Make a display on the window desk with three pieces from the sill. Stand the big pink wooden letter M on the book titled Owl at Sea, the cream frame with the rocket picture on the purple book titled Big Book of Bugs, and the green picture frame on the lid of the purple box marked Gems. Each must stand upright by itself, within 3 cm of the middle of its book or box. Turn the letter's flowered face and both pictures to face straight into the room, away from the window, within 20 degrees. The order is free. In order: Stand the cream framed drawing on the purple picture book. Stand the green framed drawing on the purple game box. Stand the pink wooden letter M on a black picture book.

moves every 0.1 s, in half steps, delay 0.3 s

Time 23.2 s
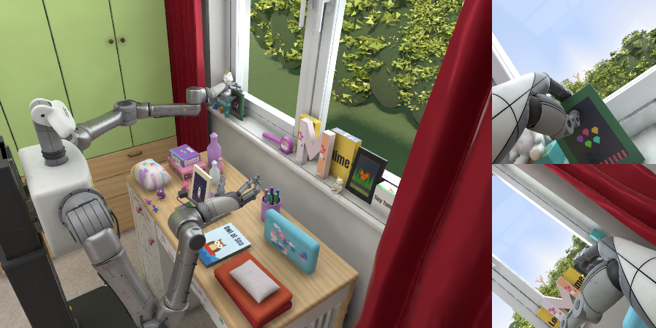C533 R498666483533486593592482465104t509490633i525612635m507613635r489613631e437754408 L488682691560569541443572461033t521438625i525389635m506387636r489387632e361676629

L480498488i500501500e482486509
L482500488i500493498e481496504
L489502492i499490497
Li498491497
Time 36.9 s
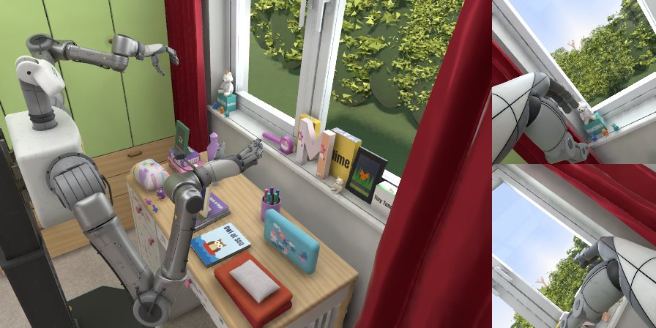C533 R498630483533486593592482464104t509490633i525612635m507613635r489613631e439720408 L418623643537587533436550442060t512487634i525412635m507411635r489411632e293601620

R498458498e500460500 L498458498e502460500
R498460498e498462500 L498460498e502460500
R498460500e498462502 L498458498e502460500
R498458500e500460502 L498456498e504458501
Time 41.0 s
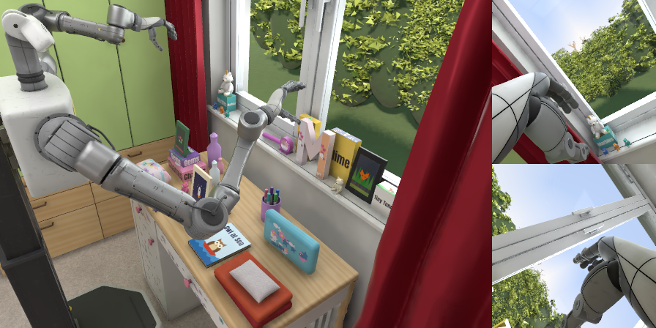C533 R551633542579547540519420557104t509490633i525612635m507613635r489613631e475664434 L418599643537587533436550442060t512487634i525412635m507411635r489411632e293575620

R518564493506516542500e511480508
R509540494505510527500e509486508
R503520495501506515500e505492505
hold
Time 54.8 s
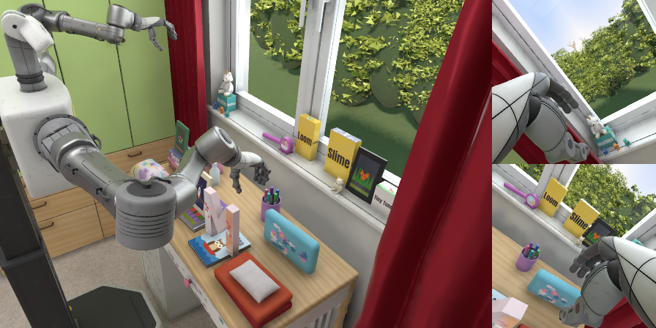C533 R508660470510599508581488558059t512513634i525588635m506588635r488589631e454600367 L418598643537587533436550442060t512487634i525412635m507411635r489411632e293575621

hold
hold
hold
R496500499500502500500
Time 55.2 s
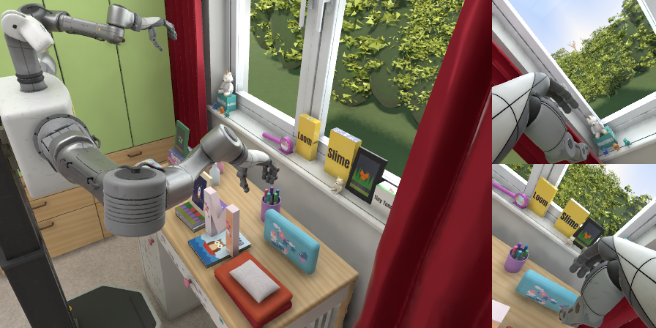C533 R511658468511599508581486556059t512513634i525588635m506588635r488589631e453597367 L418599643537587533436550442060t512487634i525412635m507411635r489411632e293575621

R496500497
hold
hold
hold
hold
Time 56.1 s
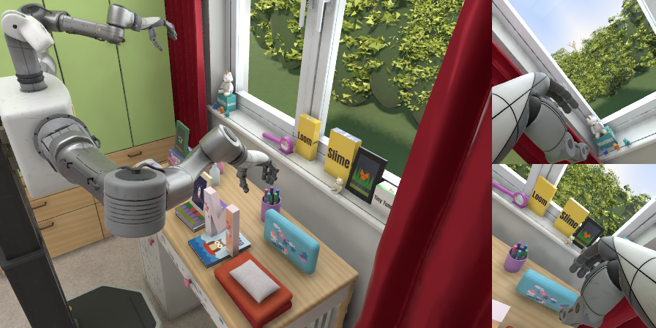C533 R511658468511599508582486556059t512513634i525588635m506588635r488589631e453597367 L418599643537587533436550442060t512487634i525412635m507411635r489411632e293575621

hold
hold
hold
hold
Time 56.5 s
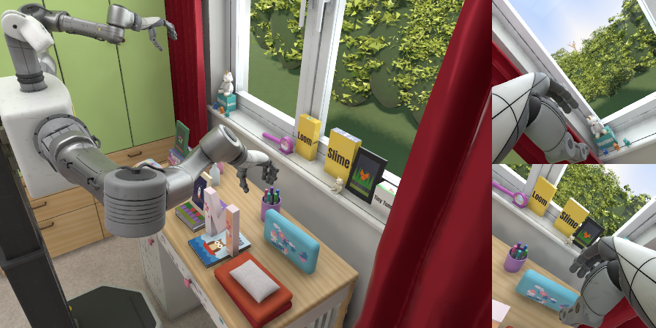C533 R511658468511599508582486556059t512513634i525588635m506588635r488589631e453597367 L418599643537587533436550442060t512487634i525412635m507411635r489411632e293575621

done
